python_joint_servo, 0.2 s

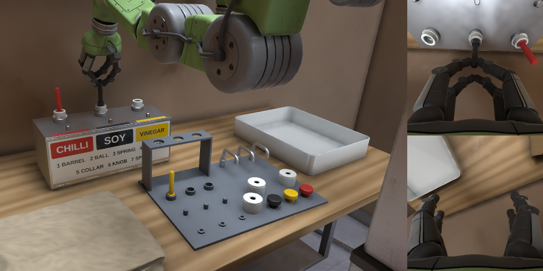R joints 3 70 12 10 144 112 73, 718 -233 257, 0 0 -100, 39 92 0, 126, tips 18 -74 147, 18 74 147, -18 74 147, -18 -74 147. L joints 1 9 69 29 31 -99 -60, 691 208 248, 42 0 -91, -1 100 0, 6, tips 18 9 146, 18 -13 146, -18 -6 145, -18 5 145. Torso joints 820. Base. Camera -247 537 501, 74 -55 -39, -57 -82 6
right.servo_j([0.057, 1.214, 0.213, 0.174, 2.509, 1.951, 1.275])
right.gripper.move(0.126)
right.move_thumb(0.018, -0.074, 0.147)
right.move_index(0.018, 0.074, 0.147)
right.move_middle(-0.018, 0.074, 0.147)
right.move_ring(-0.018, -0.074, 0.147)
left.servo_j([0.019, 0.163, 1.211, 0.499, 0.534, -1.724, -1.049])
left.gripper.move(0.006)
left.move_thumb(0.018, 0.009, 0.146)
left.move_index(0.018, -0.013, 0.146)
left.move_middle(-0.018, -0.006, 0.145)
left.move_ring(-0.018, 0.005, 0.145)
torso.move(0.820)
base.move(0.000, 0.000, 0.000)

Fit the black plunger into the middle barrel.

right.servo_j([0.057, 1.213, 0.214, 0.173, 2.509, 1.951, 1.275])
left.servo_j([0.018, 0.153, 1.196, 0.506, 0.522, -1.698, -1.059])
left.gripper.move(0.000)
left.move_thumb(0.018, -0.008, 0.138)
left.move_index(0.018, 0.012, 0.134)
left.move_middle(-0.018, 0.015, 0.134)
left.move_ring(-0.018, -0.016, 0.133)
